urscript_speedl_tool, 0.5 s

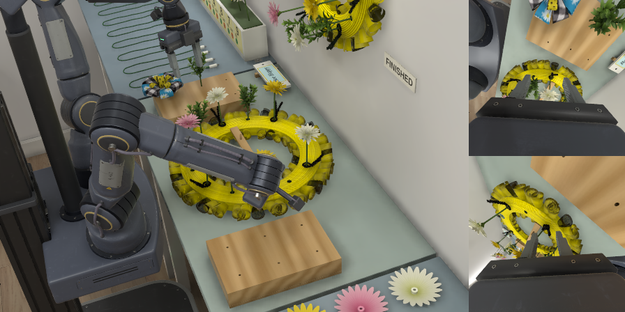R -34 1032 1207, -3 74 67, -57 54 -62, 37. L -222 929 1624, 9 99 -11, 76 1 65, 66. Base. Camera 1136, -6 61 79, 99 10 0

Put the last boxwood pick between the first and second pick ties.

speedl(in_tool([0.000, 0.000, 0.000, 0.00, 0.00, 0.00]), a=5) # right
rq_move(170) # right
speedl(in_tool([0.167, 0.153, 0.010, -0.07, -0.01, -0.46]), a=5) # left
rq_move(101) # left
set_base([0.000, 0.000, 0.000])
